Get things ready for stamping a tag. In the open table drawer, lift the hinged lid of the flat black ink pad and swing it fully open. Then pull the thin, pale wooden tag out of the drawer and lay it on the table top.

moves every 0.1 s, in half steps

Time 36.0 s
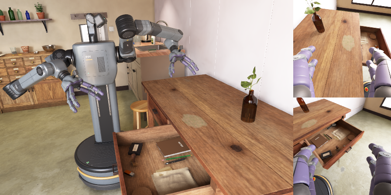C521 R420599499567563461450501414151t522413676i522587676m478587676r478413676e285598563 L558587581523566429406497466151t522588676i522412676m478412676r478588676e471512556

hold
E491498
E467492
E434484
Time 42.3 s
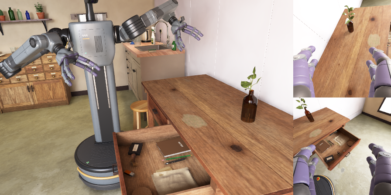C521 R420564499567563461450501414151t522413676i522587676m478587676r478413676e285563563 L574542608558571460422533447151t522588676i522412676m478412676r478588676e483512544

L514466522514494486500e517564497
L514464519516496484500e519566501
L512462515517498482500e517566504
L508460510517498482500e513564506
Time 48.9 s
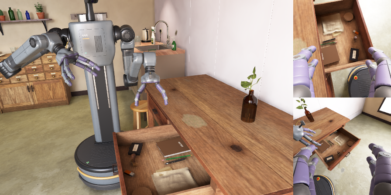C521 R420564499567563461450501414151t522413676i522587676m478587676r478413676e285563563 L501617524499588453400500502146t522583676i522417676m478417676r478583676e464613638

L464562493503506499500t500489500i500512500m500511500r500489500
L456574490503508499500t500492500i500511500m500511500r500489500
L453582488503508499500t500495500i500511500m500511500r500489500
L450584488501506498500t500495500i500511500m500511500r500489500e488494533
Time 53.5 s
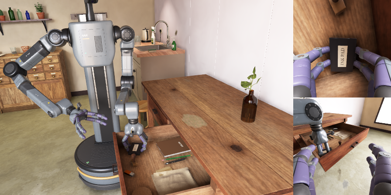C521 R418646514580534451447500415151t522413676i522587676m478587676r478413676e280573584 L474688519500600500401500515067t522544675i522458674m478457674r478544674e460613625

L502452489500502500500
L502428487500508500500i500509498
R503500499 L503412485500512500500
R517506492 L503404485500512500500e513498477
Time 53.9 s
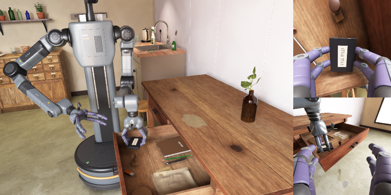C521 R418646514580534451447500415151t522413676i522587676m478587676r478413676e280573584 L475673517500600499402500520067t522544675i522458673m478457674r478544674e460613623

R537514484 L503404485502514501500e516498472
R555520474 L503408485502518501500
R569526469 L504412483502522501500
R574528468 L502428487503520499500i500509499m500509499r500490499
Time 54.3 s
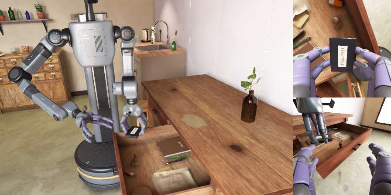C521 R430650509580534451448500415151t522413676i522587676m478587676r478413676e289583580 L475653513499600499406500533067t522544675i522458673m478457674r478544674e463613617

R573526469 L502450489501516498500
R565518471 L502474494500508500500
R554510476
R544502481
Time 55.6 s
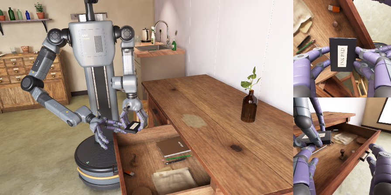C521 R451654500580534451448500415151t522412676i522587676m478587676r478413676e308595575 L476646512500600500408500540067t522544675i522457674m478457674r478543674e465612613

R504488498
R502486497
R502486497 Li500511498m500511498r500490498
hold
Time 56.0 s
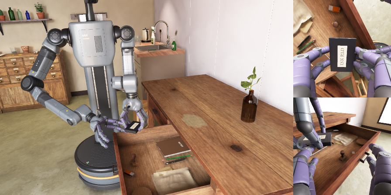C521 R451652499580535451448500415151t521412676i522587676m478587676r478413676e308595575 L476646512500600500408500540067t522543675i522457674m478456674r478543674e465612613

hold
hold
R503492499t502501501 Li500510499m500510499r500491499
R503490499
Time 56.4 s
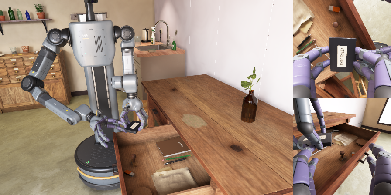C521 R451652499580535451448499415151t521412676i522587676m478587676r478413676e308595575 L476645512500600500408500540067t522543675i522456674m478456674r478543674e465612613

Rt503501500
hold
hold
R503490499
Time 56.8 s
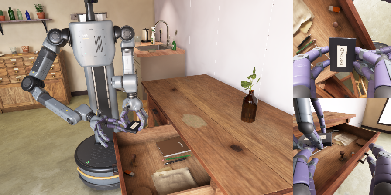C521 R451651499580535451448499415151t521413676i522587676m478587676r478413676e308595576 L476645512499600500408499540067t522543675i522456674m478456674r478542674e465612613

R503488499t503501500
hold
Rt502500500
Li500507498m500506498r500497499
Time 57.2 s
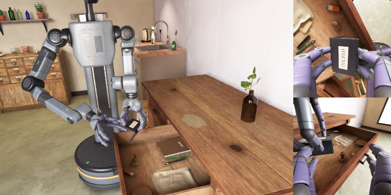C521 R452650499580534451448500415151t524413676i522587676m478587676r478413676e308596576 L476646512500600500408500540061t522541675i522461674m478461674r478535673e465612613

Rt499499500 Li500506498m500504498r500499499
Lt500494499i500509497m500508498r500496498
Lt500484496i500522493m500521494r500483494
Rt499500500 Lt500473492i500536487m500535488r500470489
Lt500473492i500535487m500533487r500472489
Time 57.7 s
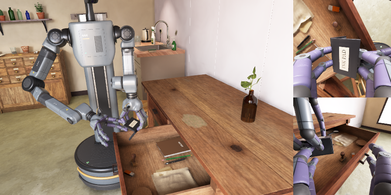C521 R452650499580534451447500415151t523412676i522587676m478587676r478413676e308596577 L476646512500600500408500540042t522532672i522470671m478471671r478522668e465612613

Lt500481493i500528486m500527486r500480490
Lt500517499i500485492m500485491r500518494
R500498500 Lt500520491i500473496m500469493r500527493
Lt500520492i500469499m500468495r500531494
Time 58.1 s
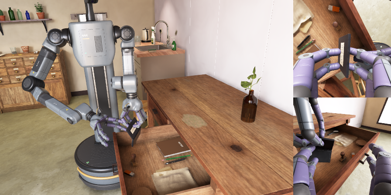C521 R452650499580534451447500415151t522412676i522587676m478587676r478413676e308596577 L476646512500600500408500540017t522524667i522487657m478485658r478516659e465612613

Lt500507494i500483501m500485500r500515499
Lt500502498i500493501m500498502r500504501
hold
Lt500499499r500497501
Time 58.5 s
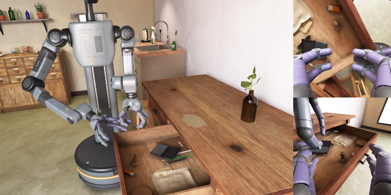C521 R452650499580534451447500415151t522412676i522587676m478587676r478413676e308596577 L476646512500600500408500540051t522535658i522465658m478464657r478536657e465612613

Lt500499499
Li500501500m500501500r500499500
hold
R493500503
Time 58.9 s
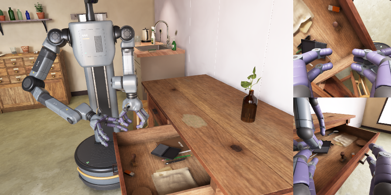C521 R452650499580534451447500415151t522412676i522587676m478587676r478413676e308596577 L476646512500600500408500540050t522534657i522465658m478465658r478535658e465612613

R476502511
R453502520
R433500528
R418494530502496504500 L503502499500494500500t500503506i500493511m500493511r500507511
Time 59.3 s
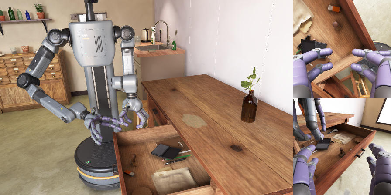C521 R440650504580535451448500415151t522412676i522587676m478587676r478413676e299591579 L476646512500600500408500539050t522534658i522465658m478465658r478535658e465612613

R413486526504494508500 L513510499498482499500t500512517i500490516m500491516r500510516
R421480517504492508500 L520516499498474499500t500520517i500480515m500480515r500520515
R443480510504492508500 L518514498498478499500t500525510i500476508m500476508r500524508
R457482503504494508500 L514510497498484499500t500523503i500477503m500477503r500523503
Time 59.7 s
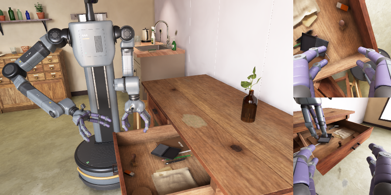C521 R425646507580541455451500413151t522412676i522587676m478587676r478413676e285573573 L479648511500600499403501525090t522555675i522445675m478445675r478555675e463612614

R463484504503494507500 L513508499497484501500i500485501r500515501
R463484504503494507500 L512508501497484501500
R467486502503494507500 L510508499498486499500
R472488503504496505500 L510508499499486497500
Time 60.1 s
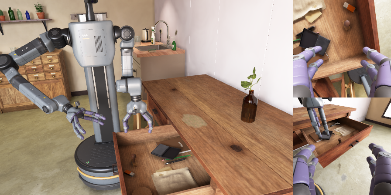C521 R416643508579546460455499411151t522412676i522587676m478587676r478413676e280558567 L482651511501600498401501512119t522569676i522431676m478431676r478569676e461612614

R474490502504496505500 L510506499500488500500
R476488503502496504500 L507506500500488500500
R476488503502496504500 L508506498498488499500
R475490505503496507500 L510508499498488499500
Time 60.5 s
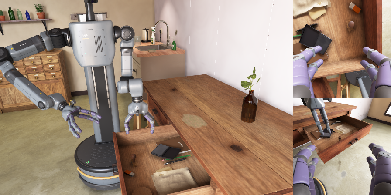C521 R410641509579549463457500410151t522412676i522587676m478587676r478413676e278547563 L484652511501600497400501503119t522569676i522431676m478431676r478569676e460612614

R474488502503496507500 L513510499498484499500
R476488503504496505500 L517512499498478499500
R477490502502496504500 L520514499497476501500
R484494502 L521516497497472501500
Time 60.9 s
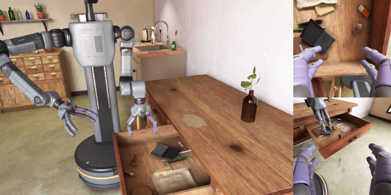C521 R405639510578552466460500408151t522412676i522587676m478587676r478413676e277535560 L488655510502600496401501485119t522569676i522431676m478431676r478569676e458612613

R494498501501498503500 L524518497497466498500
L526520498497464498500
L528522497497464498500e493498496
L528522497497464498500e496498495
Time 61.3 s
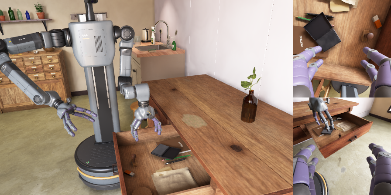C521 R405639510578553466460500408151t522412676i522587676m478587676r478413676e278533559 L494660510504600495409502459119t522569676i522431676m478431676r478569676e455611612

L528520497497464498500e493498493
L526520498496464499500e496498492
L527520496496464499500e514502500
L528520497498464499500e519502501
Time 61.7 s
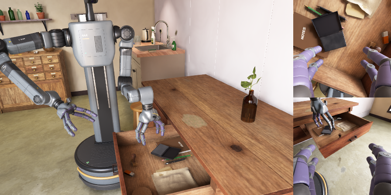C521 R404639510578553466460500408151t522412676i522587676m478587676r478413676e278533559 L499664509506600494422501437119t522569676i522431676m478431676r478569676e456611611

L528520497498464499500e506500494
L524518497497466498500
L520518499497470498500
L513510499498482499500
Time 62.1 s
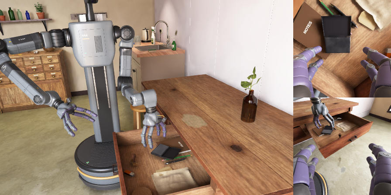C521 R405639510578553466460500408151t522412676i522587676m478587676r478413676e278533559 L505669508508600495443500418119t522569676i522431676m478431676r478569676e456611609

hold
L503498499
hold
L500500500
hold
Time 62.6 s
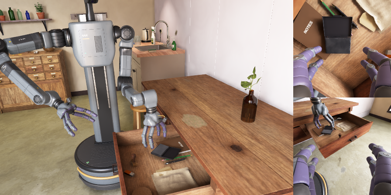C521 R405639510578553466460500408151t522412676i522587676m478587676r478413676e278533559 L505668508508599494443500418119t522569676i522431676m478431676r478569676e456611609

L500500500500498500500t500501500m500499500
Lt500505501i500496501m500495501r500504501
Lt500510501i500489501m500489501r500511501
Lt500513500i500485500m500485500r500515500
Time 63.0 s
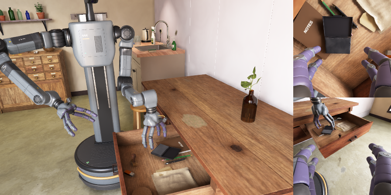C521 R405639510578553466460500408151t522412676i522587676m478587676r478413676e278533559 L505669508509599494444500417130t522575677i522426677m478425676r478574677e456611609

Lt500512499i500487499m500487499r500513499
hold
Lt500504500m500497500
hold
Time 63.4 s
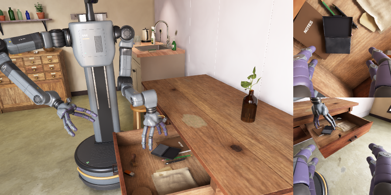C521 R405639510578553466460500408151t522412676i522587676m478587676r478413676e278533559 L505669508509599494444500417151t522587676i522413676m478412675r478587676e456611609

hold
L511518502502500504500t500490500i500507500m500508500r500492500
L524536504504502508500t500487500i500513500m500512500r500487500
L528546504507502512500t500489500i500512500m500512500r500488500
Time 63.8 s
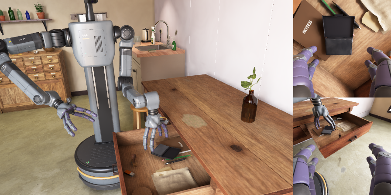C521 R404638510578553466460500408151t522412676i522587676m478587676r478413676e278533559 L508672509506600496443500418140t522579676i522420676m478420676r478580676e458611607

L526548505507500512500t500499500i500501500m500501500r500499500
L517540504t500499501i500505502m500505502r500495502
L511530502502500501500t500501500i500503500m500503500r500497500
L504524501t500498499m500503499
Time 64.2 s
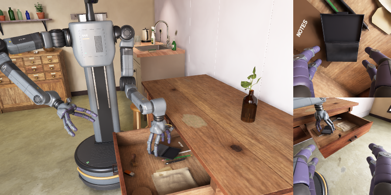C521 R405639510578553466460500408151t522412676i522587676m478587676r478413676e278533559 L511681510500600500443500418131t522576677i522425677m478425677r478575677e462610604

L502524501t500497499m500501499
L502516501t500496500i500504500m500503500r500496500
Lt500499500i500499500m500501500r500501500
Li500499500
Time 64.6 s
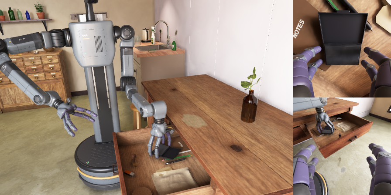C521 R405639510578553466460500408151t522412676i522587676m478587676r478413676e278533559 L512685509500600500443500418124t522573676i522429676m478428676r478571676e462610604

Lt500493500i500507500m500507500r500493500
Lt500488500i500511500m500511500r500489500
Lt500489500i500511500m500511500r500489500
Lt500501500i500501500m500502500r500499500
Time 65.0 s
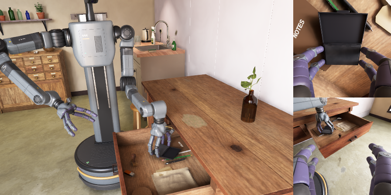C521 R405639510578553466460500408151t522412676i522587676m478587676r478413676e278533559 L512685510500600500443500418107t522563676i522437676m478436676r478563676e462610604

Lt500499501i500506501m500506501r500494501
Lt500494501i500512501m500512501r500488501
Lt500491501i500515501m500515501r500485501
hold
Lt500493500i500513500
hold
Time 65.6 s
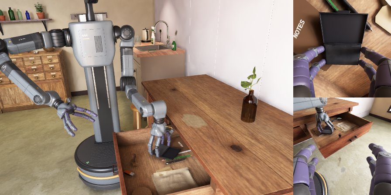C521 R405639510578553466460500408151t522412676i522587676m478587676r478413676e278533559 L512685509501600500443500418105t522563677i522439677m478439677r478563677e462610604

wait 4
L500500500
L500498500
L500494500
L500490500
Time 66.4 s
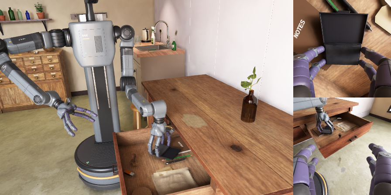C521 R405639510578553466460500408151t522412676i522587676m478587676r478413676e278533559 L512684510500600500443500418105t522563677i522439677m478439677r478563677e462610604

L500492500
hold
L500498500
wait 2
L479500503500492500500e490502508
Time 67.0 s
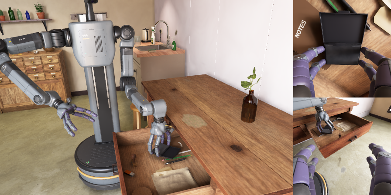C521 R405639510578553466460500408151t522412676i522587676m478587676r478413676e278533559 L512683510500600500444500417105t522563677i522439677m478439677r478563677e462610604

L456500505500482500500
L441498506500476500500e463502519
L433498506500474500500e477504528
L431500510500474500500e491508535
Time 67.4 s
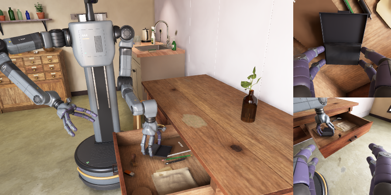C521 R404639510578553466460500408151t522412676i522587676m478587676r478413676e278533559 L500683511501600500458500409105t522563677i522439677m478439677r478563677e456611608

L432500508500474500500e486506532
L435500507499474502500e490504527
L436502506499476502500e498504525
L443506506502478501500e493502517
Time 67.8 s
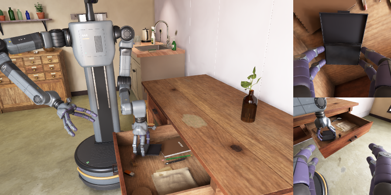C521 R405639510578553466460500408151t522412676i522587676m478587676r478413676e278533559 L485683512501600499477500403105t522563677i522439677m478439677r478563677e454612615

L451508501502482501500e492500512
L466512501499488502500e501502510
L483514501e509502508
L494516501500498500500e508502503
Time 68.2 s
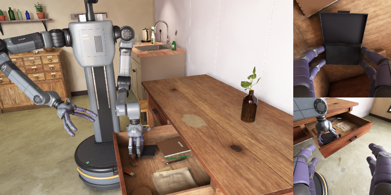C521 R405638510578553466460500408151t522412676i522587676m478587676r478413676e278533559 L477686513500600500487500401105t522563677i522439677m478439677r478563677e454612617

L500516500t500495500i500509500m500509500r500489500
L500510500t500498500i500503500m500503500r500496500
Lt500501500i500499500m500499500r500501500
Lt500502500i500498500m500498500r500502500
Lt500503500i500497500m500497500r500503500
Lt500504500i500496500m500496500r500504500
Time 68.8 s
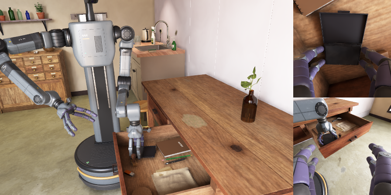C521 R405639510578553466460500408151t522412676i522587676m478587676r478413676e278533559 L477688513500600500487500401109t522565677i522437677m478437676r478565676e454612617

Li500497500
Lm500497500r500501500
Lr500499500
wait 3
L500496500
